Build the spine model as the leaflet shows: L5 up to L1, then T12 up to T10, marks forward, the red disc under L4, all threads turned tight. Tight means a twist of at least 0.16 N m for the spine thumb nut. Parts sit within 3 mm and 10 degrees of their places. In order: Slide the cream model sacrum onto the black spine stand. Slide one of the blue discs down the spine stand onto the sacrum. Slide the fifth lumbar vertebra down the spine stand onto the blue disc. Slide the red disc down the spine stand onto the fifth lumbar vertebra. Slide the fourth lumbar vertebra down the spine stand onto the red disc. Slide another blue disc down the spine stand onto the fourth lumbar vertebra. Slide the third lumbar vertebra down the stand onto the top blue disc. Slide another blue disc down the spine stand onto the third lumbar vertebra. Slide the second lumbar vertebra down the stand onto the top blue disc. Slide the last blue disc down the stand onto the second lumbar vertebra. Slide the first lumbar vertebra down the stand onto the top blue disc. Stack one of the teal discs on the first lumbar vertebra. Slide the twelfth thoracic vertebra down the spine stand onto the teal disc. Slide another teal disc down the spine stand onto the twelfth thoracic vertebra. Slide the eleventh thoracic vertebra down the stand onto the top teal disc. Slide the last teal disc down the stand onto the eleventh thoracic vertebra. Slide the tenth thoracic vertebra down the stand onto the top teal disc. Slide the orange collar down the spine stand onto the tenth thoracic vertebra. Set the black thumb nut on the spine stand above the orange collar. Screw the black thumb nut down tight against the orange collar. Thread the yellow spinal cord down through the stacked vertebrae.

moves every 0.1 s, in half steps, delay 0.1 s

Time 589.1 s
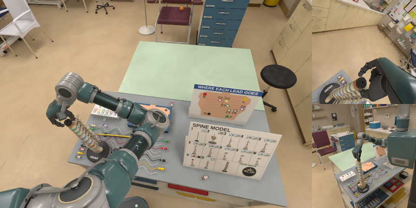C554 R396645332500600500401500489012t500527625i530564626m507544570r490541562l479540556e489633320

Rt510514499i494486496
Rt512515498i491484495
Rt514510499i492487496
Rt515510499
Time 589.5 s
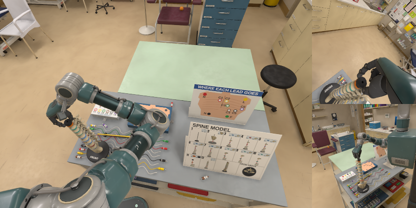C554 R396645332500600500401500489003t501533624i529559626m507544570r490541562l479540556e489633320

Rt515511498i493487495
Rt514513497i493487494
Rt514514495i493486493
Rt513516495i493485494
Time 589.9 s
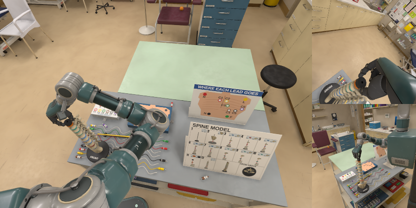C554 R396645333500600500401500489009t506529625i525562626m507544570r490541562l479540556e489633320

Rt513517494i494484494
Ri496483494
Rt509519494
Rt503499499i498501500
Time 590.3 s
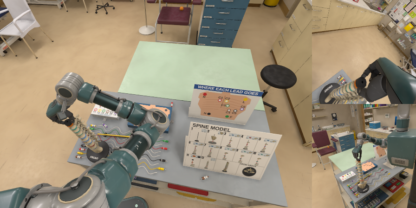C554 R396646333500600500401500489013t515527625i516565626m507544570r490541562l479540556e489633320

Rt501496499i499504500
Rt500496500i499504500
Rt495498500i505502500
Rt488501500i512499500
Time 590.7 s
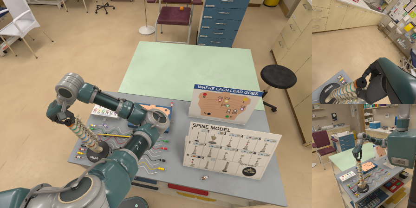C554 R396645332500600500401500489018t516523624i515569626m507544570r490541562l479540556e489633320

Rt484506500i516494500
Rt486508500i512493500
Rt496510500i504491499
Rt506513499i495487497
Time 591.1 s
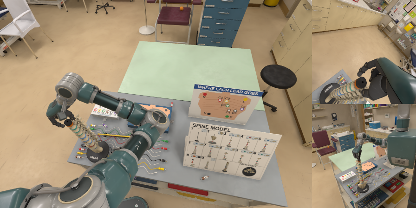C554 R396646332500600500401500489010t498529624i532563626m507544570r490541562l479540556e489633320

Rt512516498i491484495
Rt514510499i492487496
Rt514510499
Rt514511498i493487495
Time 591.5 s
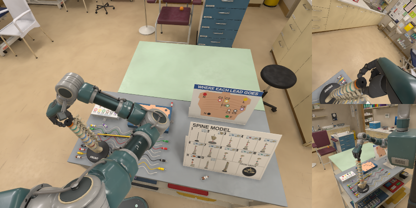C554 R396645332500600500401500489005t502532625i529560626m507544570r490541562l479540556e489633320

Rt514512497i493487494
Rt515513496i493486494
Rt515515495i493486494
Ri493485494
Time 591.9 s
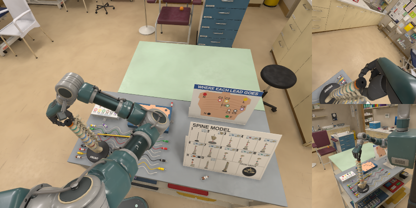C554 R396645332500600500401500489010t506529625i524563626m507544570r490541562l479540556e489633320

Rt513518494
hold
Rt504500499i498500499
Rt502497500i498502500
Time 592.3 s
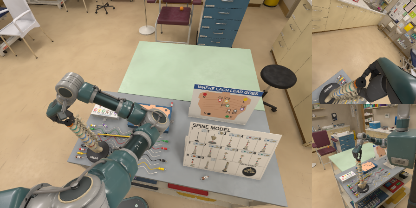C554 R396646333500600500401500489013t516527625i516566626m507544570r490541562l479540556e489633320

Rt502496500i499504500
Rt498498500i502502500
Rt491500500i509500500
Rt484504500i514496500
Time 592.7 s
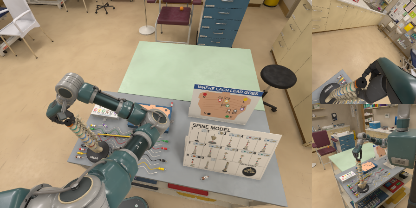C554 R396645332500600500401500489019t515523625i516569626m507544570r490541562l479540556e489633320

Rt484508500i514493500
Rt492509499i508492499
Rt502512499i499489498
Rt511515498i493485496
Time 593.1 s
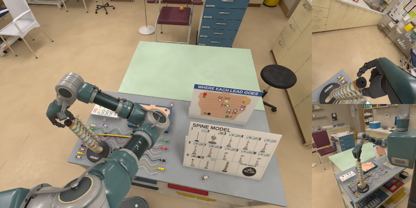C554 R396645332500600500401500489006t499531624i532561625m507544570r490541562l479540556e489633320

Rt512515498i491484495
Rt514510499i493488496
Rt514510498i493488495
Rt515511497i493488494
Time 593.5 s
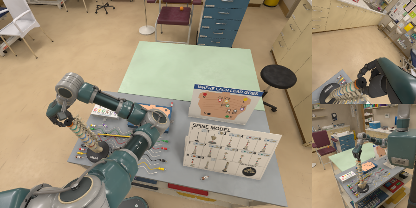C554 R396645332500600500401500489004t502533625i529559626m507544570r490541562l479540556e489633320

Rt514512496i492487494
Rt514514495
Rt514516495i494485494
Ri495484494
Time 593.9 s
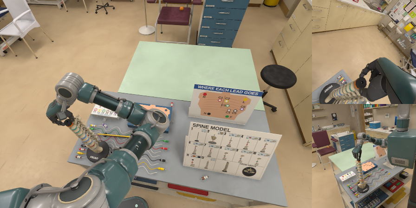C554 R396645332500600500401500489011t508528624i522563626m507544570r490541562l479540556e489633320

Rt511518494
hold
Rt503499499i499502500
Rt501496499i499505500
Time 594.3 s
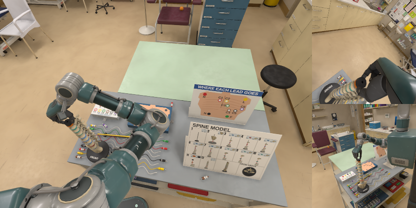C554 R396646333500600500401500489013t516527624i515565626m507544570r490541562l479540556e489633320

Rt499496500i500504500
Rt493498500i506502500
Rt486502500i512498500
Rt484507500i516493500
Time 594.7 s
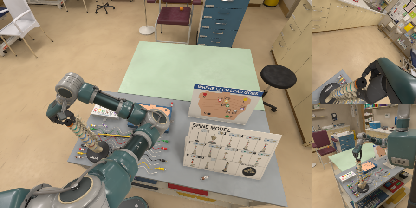C554 R396645332500600500401500489019t512523624i519569626m507544570r490541562l479540556e489633320

Rt488509500i511492500
Rt498510500i502490499
Rt508514499i494487497
Rt512515498i491484495
